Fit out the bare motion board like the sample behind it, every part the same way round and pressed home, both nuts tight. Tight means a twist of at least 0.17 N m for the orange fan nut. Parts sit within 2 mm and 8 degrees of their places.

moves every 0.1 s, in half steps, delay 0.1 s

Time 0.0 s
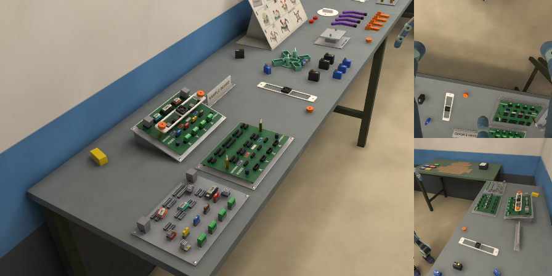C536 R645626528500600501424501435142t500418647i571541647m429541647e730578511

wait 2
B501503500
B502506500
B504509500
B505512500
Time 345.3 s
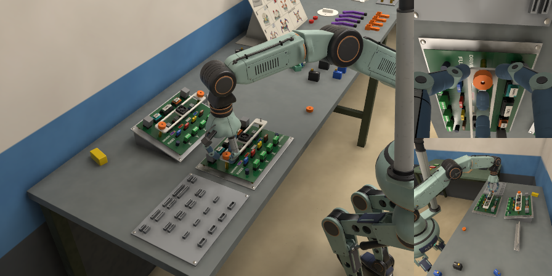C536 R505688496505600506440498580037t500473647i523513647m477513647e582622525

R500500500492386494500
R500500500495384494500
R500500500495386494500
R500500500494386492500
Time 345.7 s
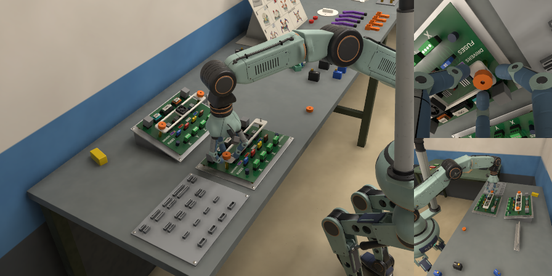C536 R505688496505600506400505505037t500473647i523513647m477513647e582621525

R500500500492386494500
R500500500493384495500
R500500500495386494500
R500500500495386494500
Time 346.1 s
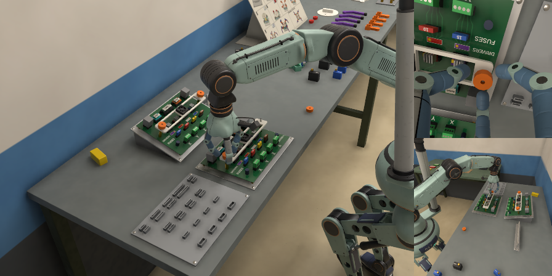C536 R505688496505600506431508428037t500473647i523513647m477513647e582621525

R500502500492384494500
R500500500492384494500
R500500500495384494500
R500500500495384494500
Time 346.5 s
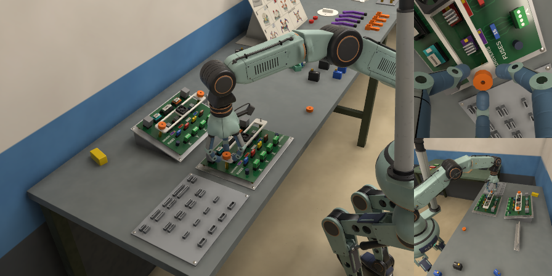C536 R505688496506600506512505401037t500473647i523513647m477513647e582622525

R500500500493386495500
R500500500493386495500
R500498500495386494500
R499500498495386494500
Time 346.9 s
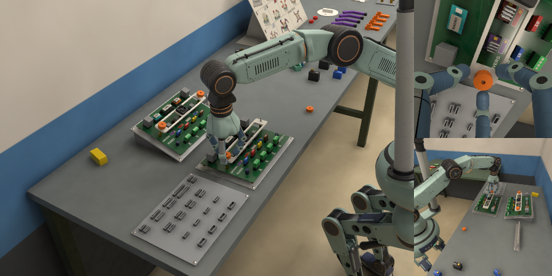C536 R505688496505600506583499445037t500473647i523513647m477513647e582621525

R500500500493394495500
R500500500495432497500
hold
hold
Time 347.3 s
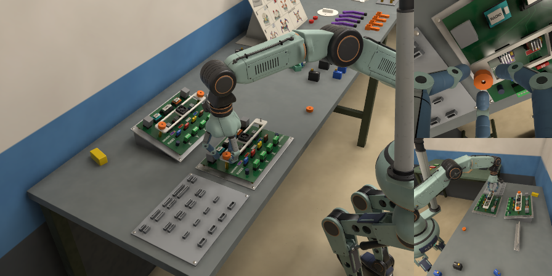C536 R505688496505600506600495504037t500473647i523513647m477513647e582621525

R500500500500500500500
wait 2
Rt500505500i496498500m504498500
R501500502500502500500
R501500502500504500500t500505500i496497500m504498500
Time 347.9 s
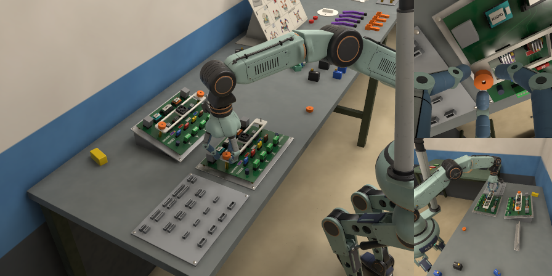C536 R505688496505600506600494504033t500476647i521512647m478512647e582622525

R500500500500504500500t500505500i496497500m504498500
R500500500501510502500t500505500i496497500m504498500
R500500500503522500500t500505500i495498500m504498500
R500500500504558502500t500501500i495498500m504497500
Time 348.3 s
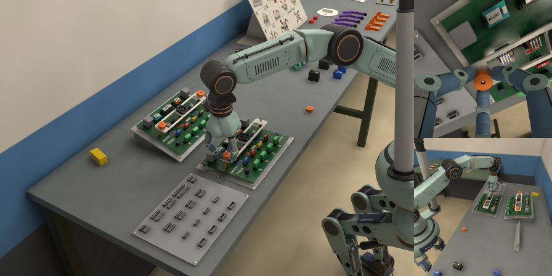C536 R505688497505600506600495497023t500481647i517509647m483510647e582621525

R500500500504594505500t500502499i498500499m501499499
R502500499505610506500t500511494i486493492m512492493
R500500500508614506500t500521489i474488483m523485484
R500500500507614505500t500527484i467484475m530480476
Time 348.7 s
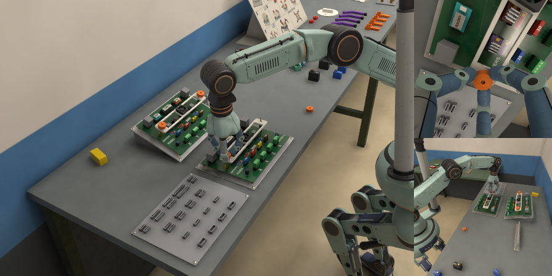C536 R505688496505600506575500434019t500482646i516506646m486511646e582621525

R502498499505614506500i466487476m527478478
R502498499505616506500i466492478m523474479
R502498499507614505500i465497478m518470480
R497496497508614506500i467502481m515466480
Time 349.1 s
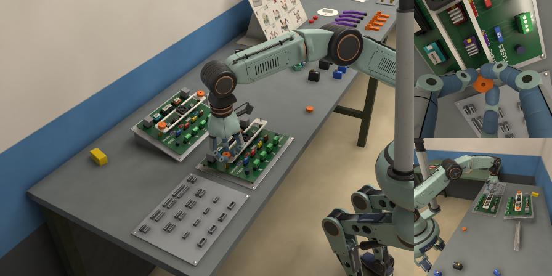C536 R505689497505600506499506400017t500485645i514495643m496518643e582621526

R496496495508616506500i471497481m518473481
R494494499506614508500i473499483
R494494499504614507500
R492492499505616509500m510474486
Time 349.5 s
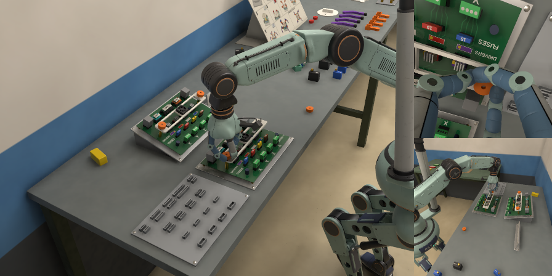C536 R506689496506600507424509436014t500487645i508489639m506518638e582621525

R492492499506616508500t500524486i477502485m504477491
R490492498505616506500m499480496
R490492500505614506500
R490494503506614508500t500523486i475500484m500485496
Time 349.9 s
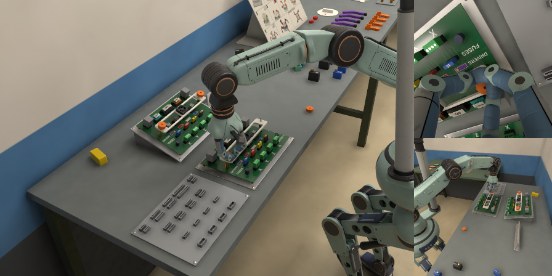C536 R506689495506600506402505518010t500489644i508490640m513506633e582621525

R491496508506614508500t500524486i474500484m502486495
R490496510508616509500t500524486i472500483m503486494
R489496512506616508500t500524486i471500483m504487494
R490500510506614508500t500500502i496515507m483499513
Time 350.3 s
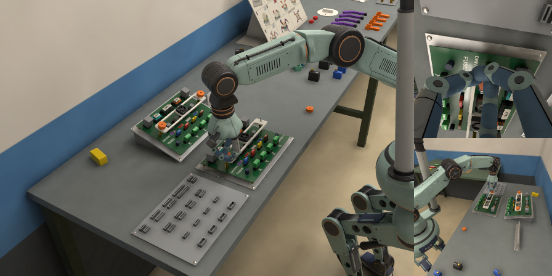C536 R506688495506600506449498586009t500491645i509488640m512503634e582621525

R490500510508616506500
R492504512508616506500i494514505m485499511
R496510511507616505500t500515493i486509496m494497503
R498512510508616504500t500525487i476504487m507493494
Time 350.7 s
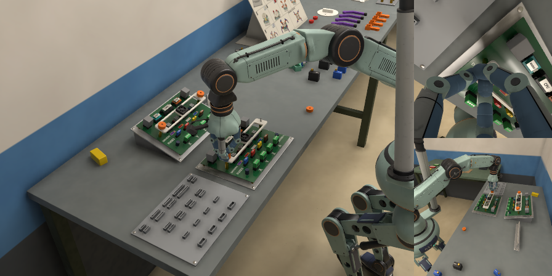C536 R505687495505600505532494594007t500487649i510488644m506500639e582621525

R497512513508608504500t500533479i468499476m517488483
R499512514507566502500
R500510516504524499500
Rt500528481i468499478m514488485
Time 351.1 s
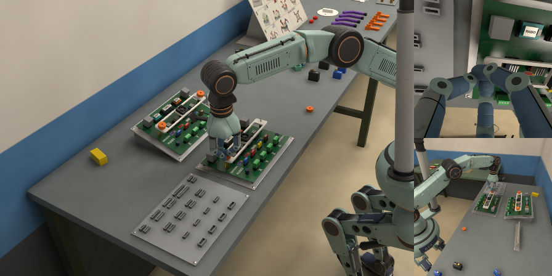C536 R504687494505600505581493558005t500492647i509488642m508500638e582621525

R501508520
Rt500526482i469498479m513489487
Rt500517488i477502486m504494494
Rt500497496i495513498m485505505
Rt500484500i511522504m471513509
Rt500482501i514523506m470514510
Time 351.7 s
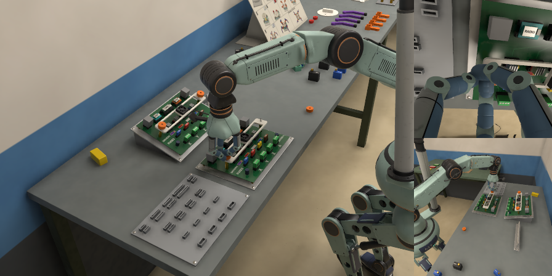C536 R504688494505600505582493557006t500489645i510488640m506500636e582622524

Rt500485502i513522507m469515511
Rt500494501i511516505m472515509
Rt500499500i503507501m471517509
Ri500503500m470518509
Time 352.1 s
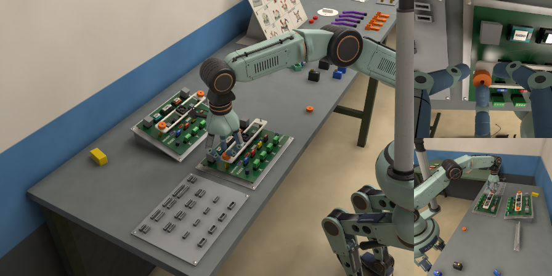C536 R504687497505600506582493557028t500473647i524512647m489506640e582622525

Rm471517509
Rt500501500m484510506
Rm507496500
Rm515492498
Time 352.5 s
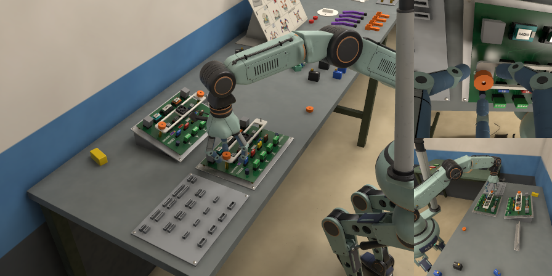C536 R505688496506600506582492557048t500474647i523513647m462521649e582622525

Rm513493497
hold
Rm503498499
hold
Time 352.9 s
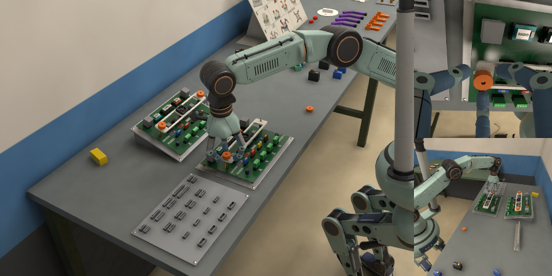C536 R505688496506600506582492557037t500474647i523513647m477513647e582622525

hold
Rm501500500
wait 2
Rt500499500
R500500500500498500500
R500500500500494500500m499500500
R500500500499484498500
R500500500496448498500
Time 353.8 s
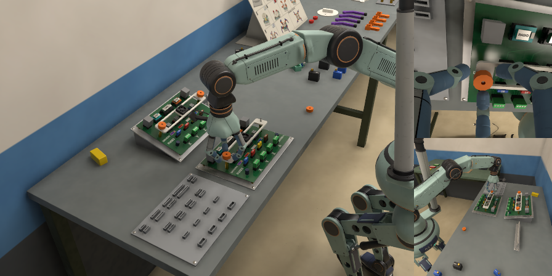C536 R505688496506600506580492559037t500473647i523513647m478513647e582622525

R500500500495408497500
R500500500495388494500
R500500500494386492500
R500500500492386494500
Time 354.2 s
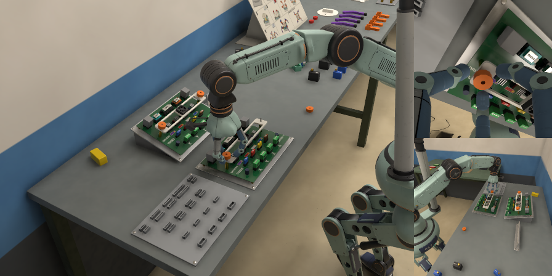C536 R505688496505600506533492594038t500473647i523513647m477513647e582622525

R500500500493386495500
R500500500493384495500
R500500500494384492500
R500500500494384492500
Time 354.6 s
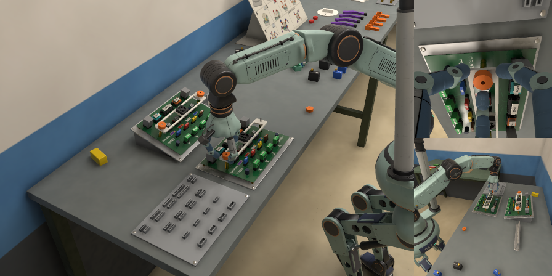C536 R505688496505600506450497586038t500473647i523513647m477513647e582621525

R500500500493386495500
R500500500493386495500
R500500500495386494500
R500500500494386492500
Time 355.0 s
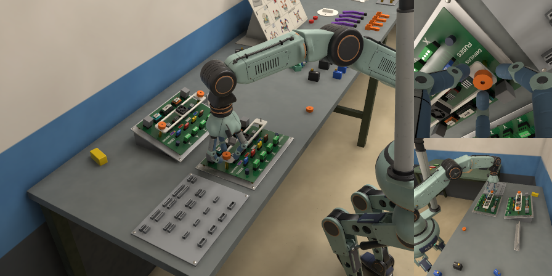C536 R505688496505600506402504517038t500473647i523513647m477513647e582621525

R500500500494386492500
R500500500493386495500
R500500500493384495500
R500500500495384494500
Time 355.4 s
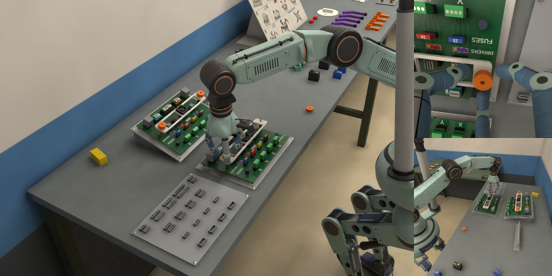C536 R505688496505600506423508436038t500473647i523513647m477513647e582621525

R500500500494384492500
R500500500494384492500
R500500500493386495500
R500500500493386495500
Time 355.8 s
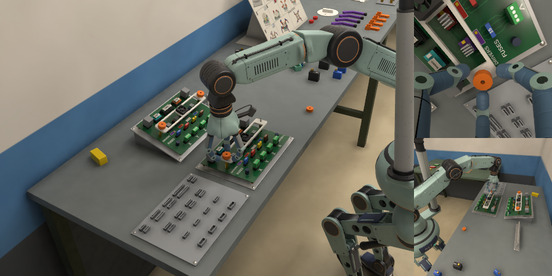C536 R505688496506600506501506400038t500473647i523513647m477513647e582622525

R500498500495386494500
R500500500495386494500
R502500499492386494500
R500500500492386494500
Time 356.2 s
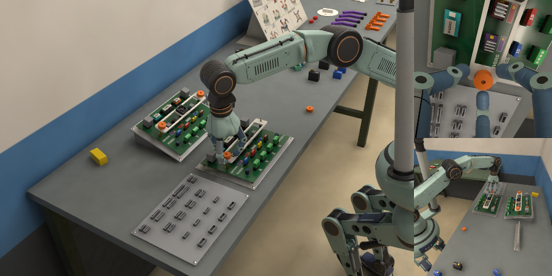C536 R505688496505600506576500436038t500473647i523513647m477513647e582622525

R500500500493394495500
R500500500497434497500
R500500500499476498500
R500500500500496500500
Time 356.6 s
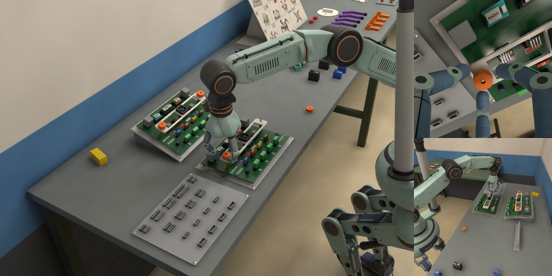C536 R505688496506600506600494501038t500473647i523513647m477513647e582622525

hold
Rt500506500i495497500m504498500
hold
R500500500500502500500t500506500m504498500
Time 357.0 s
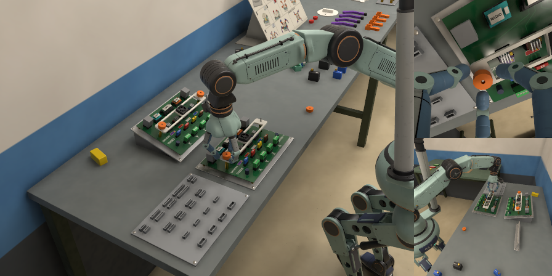C536 R505688496505600506600494503036t500474647i522513647m477513647e582621525

Rt500506500i495497500m505498500
R498500501500504500500t500506500i495497500m504498500
R498500501500510500500t500503500i495497500m504497500
R500502500501522502500t500500499i499500499m504497500
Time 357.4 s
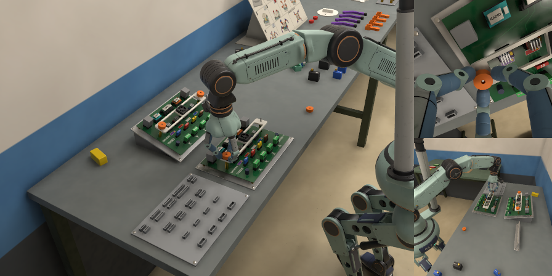C536 R505688496505600506600494501023t500481647i517510647m483510647e582622525

R502502499503558503500t500507497i493496496m506496497
R500500500507594505500t500517492i480489488m518489489
R500500500507612505500t500522489i474487484m521486485
R500500500505614506500i474490484m520483485
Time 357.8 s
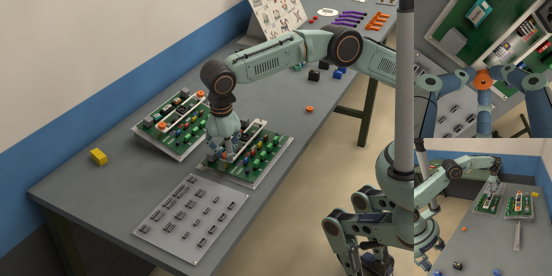C536 R505688496505600506592497461020t500483647i517506646m486511646e582622525

R501498502505614506500i473493485m517481487
R502498499508614506500t500522488i469495483m516476485
R500498497508616506500t500524486i468498481m517471481
R499498496505614506500t500526484i466500480m517466479
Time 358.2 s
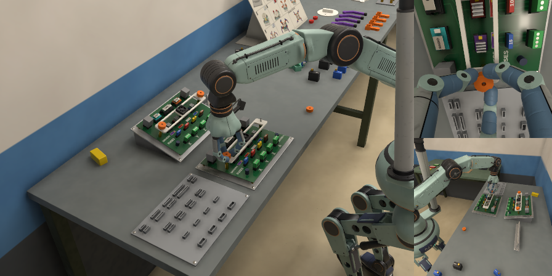C536 R505688497505600506530504405017t500485646i516498644m493518644e582621525

R495496497505616506500t501526484i469505483m514463479
R495494497505614506500t500525485i473498483m516473482
R492492496506614508500i477500485m513473484
R492492496506614508500t500523486m508474487
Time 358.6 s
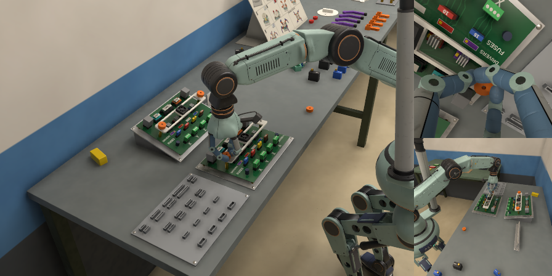C536 R506689497506600506447509416014t500487645i508490640m505518639e582621526

R492492496505616509500t500525485i476501485m507474488
R490494498505616509500t500525485i476501485m499482496
R489494499506614508500
R488496502506614508500t500524485i475500484m500486496
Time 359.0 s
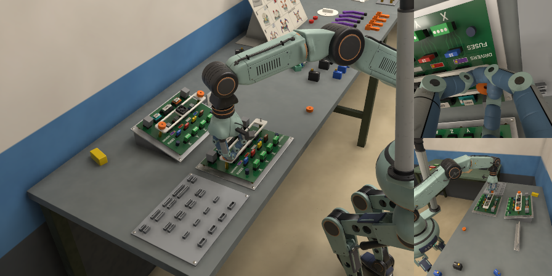C536 R506689496506600506403507475011t500489645i507490640m515507632e582621525

R488496505505614509500t500525485i473500483m501486496
R487498503505614509500t500526484i472499482m503486494
R487500503506614508500t500527484m504486493
R487502506506616508500i471499481m505486493
